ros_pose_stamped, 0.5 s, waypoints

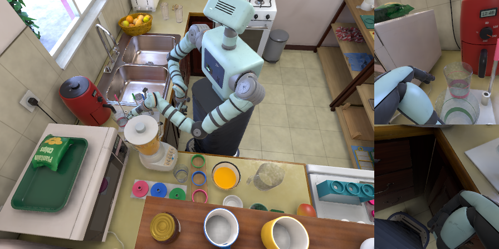R 222 -58 929, -47 30 -83, 87 0 -50, 0, tips 17 37 68, 15 40 104, 6 36 63. L 517 -118 1070, 12 -52 -85, -98 -22 0, 81, tips 12 18 99, 17 -94 102, 3 -98 101. Base. Camera 507 640 2026, -20 -48 -85, -89 45 -5
right_pose: {position: {x: 0.2217, y: -0.0577, z: 0.9290}, orientation: {x: -0.704, y: -0.647, z: 0.076, w: 0.282}}
right_gripper: {position: 0.0000}
right_thumb: {thumb_x: 0.0174, thumb_y: 0.0370, thumb_z: 0.0677}
right_index: {index_x: 0.0149, index_y: 0.0397, index_z: 0.1041}
right_middle: {middle_x: 0.0056, middle_y: 0.0362, middle_z: 0.0630}
left_pose: {position: {x: 0.5170, y: -0.1184, z: 1.0699}, orientation: {x: 0.751, y: -0.599, z: 0.217, w: 0.174}}
left_gripper: {position: 0.0806}
left_thumb: {thumb_x: 0.0125, thumb_y: 0.0183, thumb_z: 0.0989}
left_index: {index_x: 0.0171, index_y: -0.0941, index_z: 0.1021}
left_middle: {middle_x: 0.0032, middle_y: -0.0977, middle_z: 0.1005}
base: {forward: 0.0000, left: 0.0000, turn_left: 0.000}

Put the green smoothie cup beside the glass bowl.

right_pose: {position: {x: 0.2218, y: -0.0580, z: 0.9290}, orientation: {x: -0.704, y: -0.647, z: 0.076, w: 0.282}}
right_gripper: {position: 0.0006}
right_thumb: {thumb_x: 0.0174, thumb_y: 0.0371, thumb_z: 0.0678}
right_index: {index_x: 0.0148, index_y: 0.0393, index_z: 0.1049}
right_middle: {middle_x: 0.0056, middle_y: 0.0362, middle_z: 0.0629}
left_pose: {position: {x: 0.5234, y: -0.1477, z: 1.0226}, orientation: {x: 0.751, y: -0.599, z: 0.217, w: 0.174}}
left_gripper: {position: 0.0802}
left_thumb: {thumb_x: 0.0125, thumb_y: 0.0185, thumb_z: 0.0988}
left_index: {index_x: 0.0174, index_y: -0.0976, index_z: 0.0998}
base: {forward: -0.0001, left: 0.0000, turn_left: 0.000}
